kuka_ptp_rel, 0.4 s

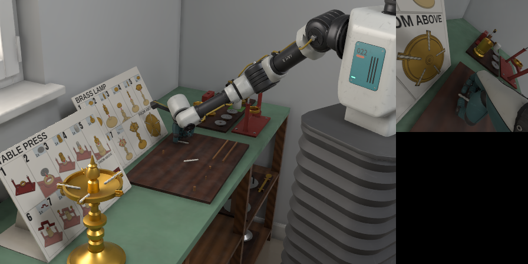R joints -14 51 59 26 -74 132, 132 -726 10, 8 -7 -99, -80 -60 -2, 4, tips 17 33 106, 18 61 108, 6 43 74, -10 40 66, -22 39 59. Torso joints 443. Base. Camera 1105 668 834, -55 -72 -41, -81 59 5

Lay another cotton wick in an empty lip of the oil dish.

PTP_REL {A1 0.81, A2 -0.46, A3 -1.03, A4 -0.58, A5 0.34, A6 -0.50}
GRIP(0.0)
SET_thumb({thumb_x -0.1, thumb_y 5.7, thumb_z -0.8})
SET_index({index_x 1.5, index_y -5.1, index_z -0.1})
